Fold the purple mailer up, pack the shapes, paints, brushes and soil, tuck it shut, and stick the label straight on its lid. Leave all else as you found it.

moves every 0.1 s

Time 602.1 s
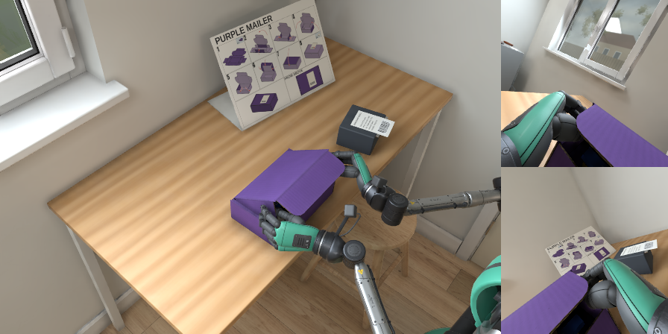C547 R550726465411528535528472592000t520543624i528563629m504553625r488549620l473549609e668726441 L514726425453527584587529539000t520453622i521435628m503442628r488451621l474451609e581735314

R496499498t501498500i504500500m500501500r500502500l500501500 L501505504i499499500m500498500r500498500
Rt500498500i503502500m500502500r500503500l499502500 L500504504t499502500i499499499m500498500r500497500l499498500
R497498498t500498500i501500499m500503500r500503500l500502500 L500503503t499503500i499501499m500498499r500497500l499498500
R500497498t498497500i498500499r500503501l500507501 L501501500
R511493495t497492500i494502497m500507500r500509501l500510500 L506496490t498510501i500499499m501494499r500489500l498490500
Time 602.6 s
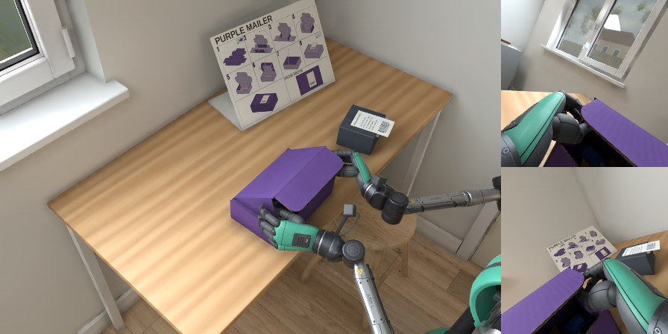C547 R549725465410529534526472592006t520540624i532567629m504556625r488552620l473553609e668726442 L514726426455529585588529537007t520456622i520430628m503437627r488447621l474447609e580734314

R523490492t496497500i492495496m500502500r500504501l500505500 L510491478t497508501i501504498m501499498r500493500l498488500
R532487496t497493500i492500495m500506500r500508501l500508499e527501510 L507488469t497513502i501501498m501496498r500491500l498488500
R535487505t498490501i495504498m500509501r500510501l500510500e531497513 L500487465t497515501i501494499m500493499r500490500l500489500
R538488516t498485500i497510500m500513500r500514500l500511500e537494516 L490488461t498519501i500488500m500488500r500484501l500486500e495481462
R536489524500500499500t499496500i499500501m500504500r500504500l500504500e539490517 L483487462499501500500t499519500i500484500m500485500r500482501l500483500e491477462
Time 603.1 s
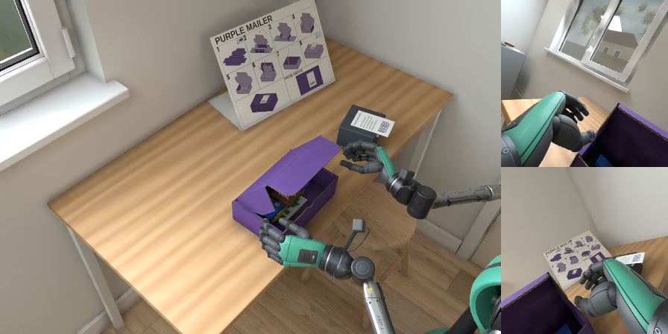C547 R563720464410529533525472593022t516530625i522568625m504565625r488564622l472566609e683726447 L516721412455529585589528537028t516472624i521428625m504430625r488434621l472432609e581729298

R520493523501496494500t499495500i499502501m500505500r500505500l500506500e528486519 L485485480495503501500t500516500i500487500m500486500r500487501l501485500e483478476
R502497518502491488500t500492500i500506500m500508500r500508500l500510500 L491482499490504501500i500493500r500490500
R493500516503489485500t500486500i500513500m500514500r500512500l501512500 L494481509487505501500i500499500m500496500
R491501515503489485500t500483500i500516500m500516500r500513500l500517499 L495482510487506501500t500502500l500498500
R492500514503489485500t500482500i500517500m500518500r500516500l500516498 L496482509487506502500l499498500
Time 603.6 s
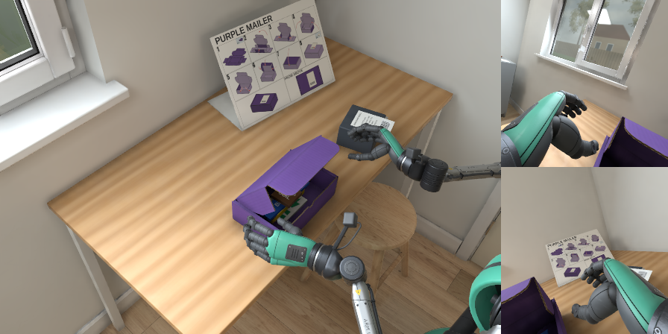C547 R568718475414546522505465594055t515512625i521582626m504583625r488580622l473583609e691717457 L510712407462543582591535524062t515491624i521414626m504415626r488415622l473414609e568718292

R492499514503488485500i500513500m500512500r500515500l500512498 L496481509487506502500
R492500514503488485500 L495481509487505502500
R491500515503489485500l500502499 L495482509487505501500e473476506
R491500514503489485500e495476517 L495482509487506501500
R491500514503488485500e494474516 L495481509487506502500
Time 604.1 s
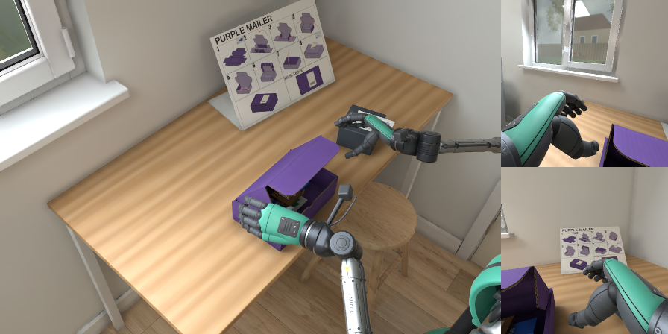C547 R564719482426567508476463590080t515500625i521594626m504594625r488595622l473594608e690706465 L507703412468560573591541506062t515492624i521415626m504415626r488415622l472412609e554707295

R491500514503488485500 L495480509487506502500
R491500514503489485500 L496481510487506501500
R490501513504489485500 L497483511487506501500
R489501511504488486500 L499484513488505501500
R488502509503486488500 L504487518488505501500
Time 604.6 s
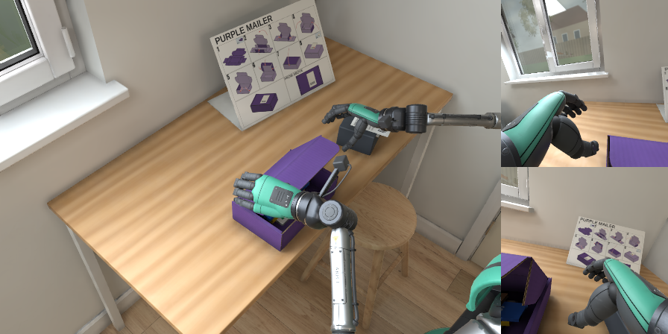C547 R559721488446584499448467579080t515500625i521594626m504594625r488595622l473593608e684695471 L506694417474575561590542486062t515492624i521415626m504415626r488415622l472412609e546700304

R486502507503485489500 L510490523488506501500
R485502505504485490500 L515492527489506501500
R484503503504484491500 L517494530489506501500
R484504502504483492500 L519495531489506501500
R483503502504483493500 L519494532489506501500
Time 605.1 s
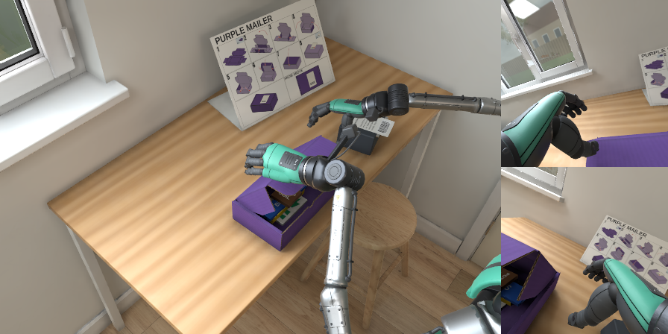C547 R552723491463593491422475558080t515500625i521595626m504594625r488595622l473593608e674687472 L514691431479586546586539467062t515492624i521415626m504415626r488415622l472412609e541700325

R483503502505484492500 L519494532490506501500e497490541
R483503502505484492500 L519495532490506501500
R483504501504484493500 L519496531489506501500
R483506501504485495500 L519497530489505501500
R482510499504487500500 L518499529490505501500
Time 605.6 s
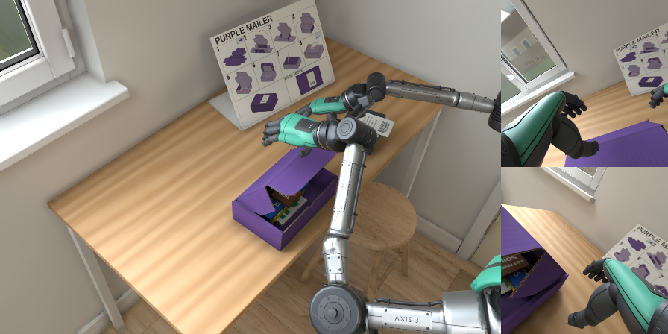C547 R543726492478597490406482531080t515500625i521595626m504594625r488595622l473593608e658683468 L524689448481594529581532451062t515492624i521415626m504415626r488415622l472412609e542694347

R481514497504489505500 L518501527491505501500
R479519496504491511500 L517504525492505501500
R479524494503493515500 L516505523493504501500
R482531488501494517500 L514506519494503501500
R486532484500495515500 L511505515496502500500
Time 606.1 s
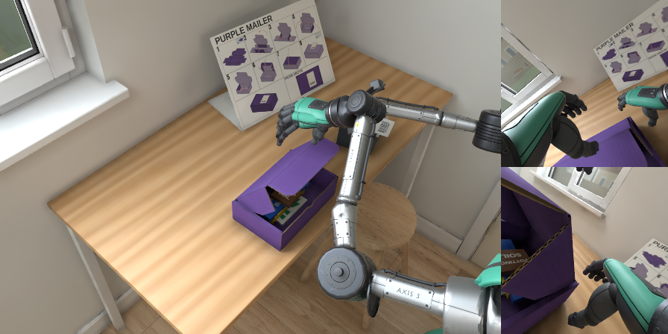C547 R532737488461592490408463514080t515500625i521595626m504594625r488595622l473593608e649694459 L533691460481597516576525441062t515492624i521415626m504415626r488415622l472412609e546690362

R493521489500497509500 L507503508499501500500
R498507496501499504500
hold
hold
hold
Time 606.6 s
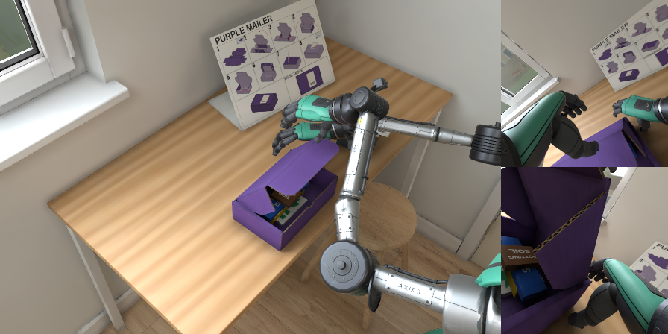C547 R530742486454588489411455512080t515500625i521595626m504594625r488595622l473593608e649699456 L535692462481597515576524440062t515492624i521415626m504415626r488415622l472412609e547690364

hold
hold
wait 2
R505500495 L505509493500501500500
R509501491500501500500e519503511 L511519487e496511485
R510502490 L513525485500501500500
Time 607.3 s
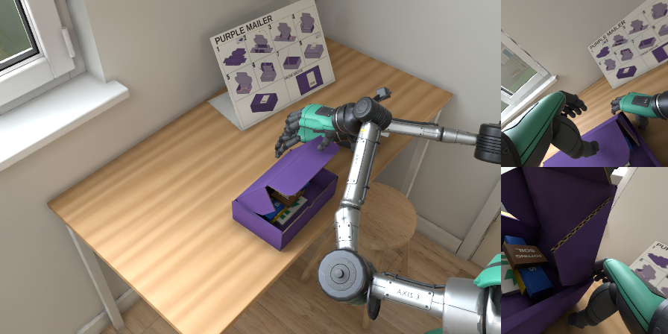C547 R531742484454588489411455512080t515500625i521595626m504594625r488595622l473593608e653700458 L537696460481597516575525439062t515492624i521415626m504415626r488415622l472412609e547692361

R507500492 L513524487
R504501495 L510527490
L506529494
Ri500499500 L499529500499500500500t499501500
L493528505t499501500
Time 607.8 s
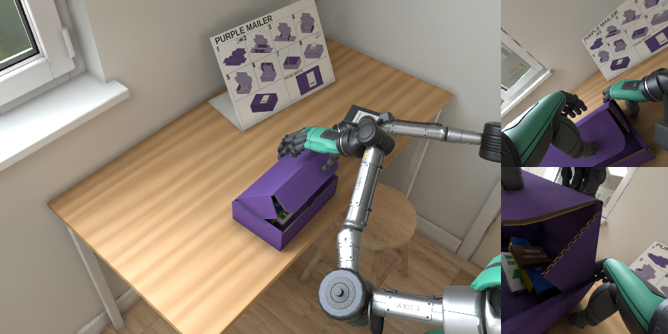C547 R533743482454588489412455513081t515500625i521595625m504594625r488595622l473593608e656700460 L541711456481597516575524438063t515492624i521415626m504415626r488415622l472412609e547700354

Ri500498500 L490528508
L490528508
Ri500498500 L493519505
Lt500494500
R500500499500500500500i501497500
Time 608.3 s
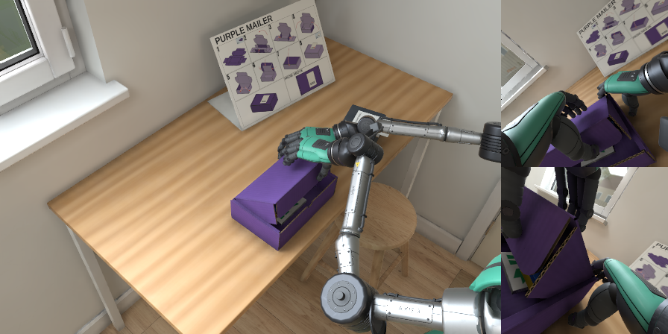C547 R533743482454588489411455513080t515500625i520595625m504594625r488595622l473593608e656700460 L538720458482597515575524438067t514497624i521415626m504415626r488415622l472412609e549703354

Lt501492501
Ri501497501 Lt501491501
L498501501t501490501
L499505499502501502500e497500493
L501511497503503504500t501491500
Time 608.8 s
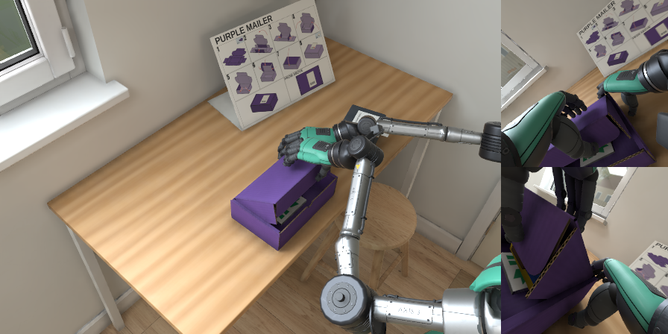C547 R533743482454588489412455513080t515500625i520595625m504594625r488595622l473594608e656700460 L538722458480597517574526438063t515493625i521415626m504415626r488415622l472412609e548703353

Ri502497501 L503515496503502504500
Ri502496501 L504516496
L504516496498500497500
L503516497494500493500t501498500i500498500m501499500r500496500l501500500
L502512497494500494500t501505500i500492500m501493500r500491500l500495499
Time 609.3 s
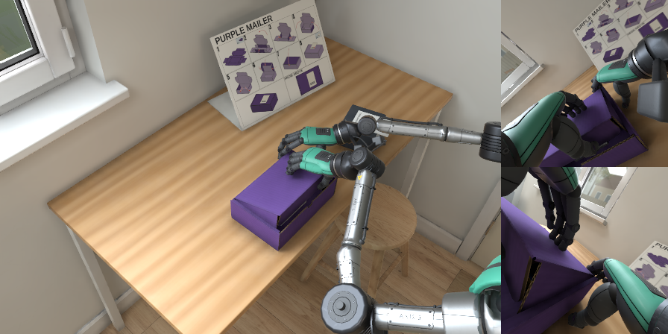C547 R533742482454588489412455513080t515500625i521595625m504594625r488595622l473594607e656700460 L540728456481597517573525437064t515492625i521413625m504411625r488414622l473412609e549706350

L503508497t501512501i500488500m501486500r500487500l500491497
L503505497t500512500i500484499m501486500r500488500l500490496
Ri501495500 L503502497t500510499i500488498m500489499l500493497
L504500496m500498500
L505499496500500499500t500502500i500502501m499503501
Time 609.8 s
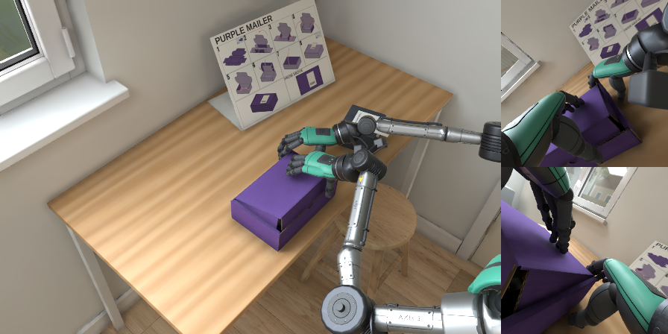C547 R533743482454588489412455513079t515500625i522592625m504594625r488595622l473594607e656700460 L542730454484598514574521436096t515508624i521396625m505395625r488399622l473400605e549707349

Ri500499500 L504499496t500499500i500501500
L504500496m500504500
Ri499503500 L505501496i500503500m500504500
L505502495500500500500i500504500
L506508494502500503500m500504500
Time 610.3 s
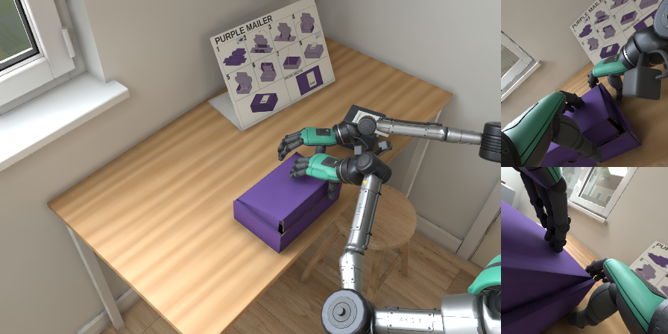C547 R533743481454588489411455513079t515500625i521593625m504594625r488595622l473594607e656700460 L544729452484598514574522436094t516507624i521398625m504398625r488399622l473400605e549707347

Ri500501500 L508514493505500506500m500504501
L509520493505500506500i500503501
L507521494504500505500m500506501
L505519496502500503500e501505492
L503515497501500501500i500503501m500507501
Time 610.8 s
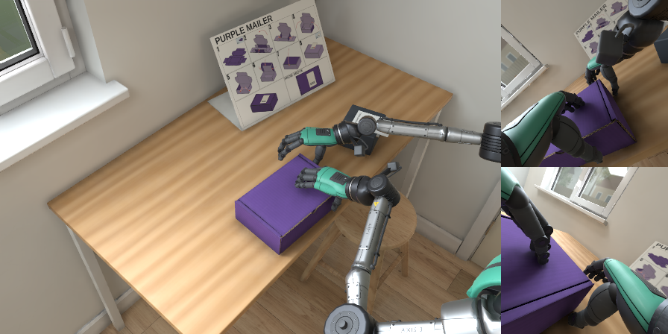C547 R533743481454588489411455513080t515500625i521594625m504594625r488595622l473594607e656700460 L547737450473593523571535439094t515507624i521399625m504397625r488399622l473400605e550711341

L501509499m500507501
Lm500509501
Li500504502m500510502
Lm500511502
R501498502t500502500i500498500m500497500r500498500l500497501 L500505499t500497500i500506501m500509501r500501500l500502501
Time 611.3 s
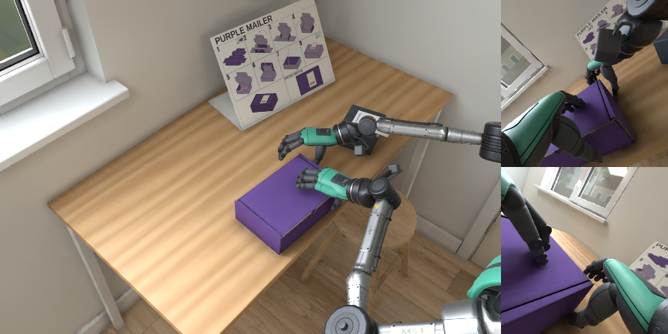C547 R533742481454588489412455513080t515500625i521594625m504594625r488595622l473594607e656700460 L547737449472593525570537439094t515507624i521399626m504396625r488399622l473400605e550712341

R507485508500503496500t500508500i500492500m500495500r500492500l500495502 L499494499t500491500i500511500m500511501r500507499l500507503
R515472514500505493500t500511500i500488500m500493500r500488500l500493501 L498481499497502498500t500488500i500511500m500513500r500511499l500510504
R526469514501506492500t500511500i500489500m500489500r500488500l499490500 L493474498497507498500t499488500i500510500m500512500r500511500l500509503
R536475509501506492500t500510500i500488500m500488500r500488500l499490500 L487476496496512498500t499488500i500510500m500512500r500512500l500508502
R543480505500507492500t500510500i500490500m500488500r500489500l500491500 L482481494495515498500t499501500i500510500m500512500r500512500l500511501
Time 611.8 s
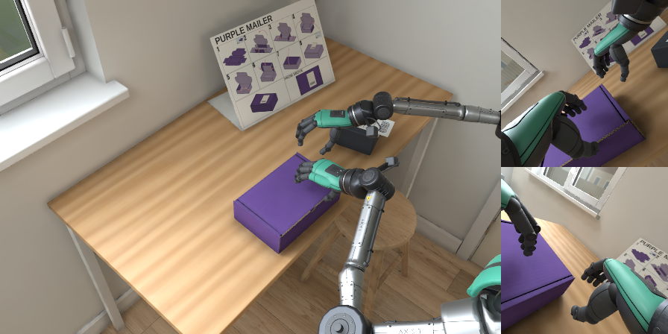C547 R546730487464593495408466521050t515514625i521578626m504580625r488578622l472579609e667692469 L544728448478595522563531429061t515491625i521415626m504415625r488415622l473413609e547707339

R546484503500507491500t500509500i500495500m500493500r500495500l500495500e541483515 L480484493495518498500i500510500m500512500r500512500l500513500
R548486503501507491500t500502500i500496500m500495500r500496500l500497500e540483512 L479485493495519497500i500511500m500512500r500512500l500511500
R548485503501507491500t500503500i500498500m500496500e539485508 L479485493495518497500i500512500m500512500r500512500l500511500
R548486503500506492500t500505499i500495499m500498500e537487505 L479486493495518498500t501496500i500502499m500500499r500505500l500503500
R546487503500506493500t500502500i500499500m500499500e537487503 L478486493495519498500t501483499i500505498m500501499r500503500l500502500
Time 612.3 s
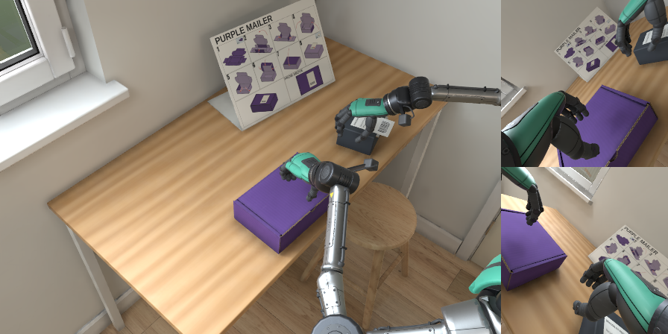C547 R572723489477597500408478533035t515522624i521571625m504573625r488573622l472575609e688684474 L533721444488598518536521409051t515494625i521428625m504428625r488430622l473428609e540697330

R544490504501506495500i500501500 L478489493495519498500t500496500i500505500m500504500r500503500l500502500
R542492505502505498500 L478490493495518498500t500495500i500503501m500504501
R540496507503504502500i500501500 L479491494495518498500t500494500i500503501m500504501
R537499508504503505500 L479493494495519498500t500487500m500502500
R535503509505503508500 L479495494495519498500m500501500
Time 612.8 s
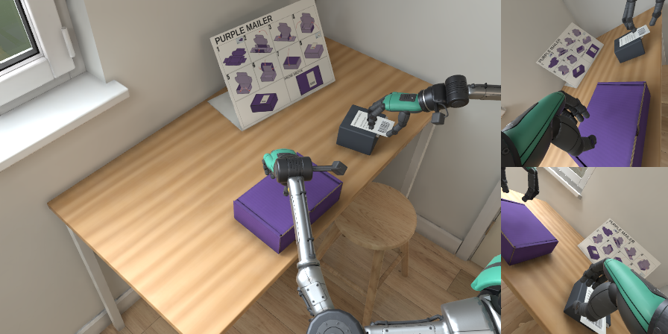C547 R593720493474596508412473539037t515521625i521572625m504573625r488573622l472575609e709680472 L522717441497599511504511401031t515479624i521434626m504433625r488433621l473431609e538690330

R533505510506502510500 L479496494495518498500t501487498i500507498m500504499
R531506511507502512500 L479497494495518498500t500498500i500500499m500501500
R530506511507502512500 L479498494495519498500t500497500i500501500m500501500
R529506510506502512500 L480498494495518498500t499501501i500496501m500498500
R527506509506502511500 L482497495495516499500m500499500
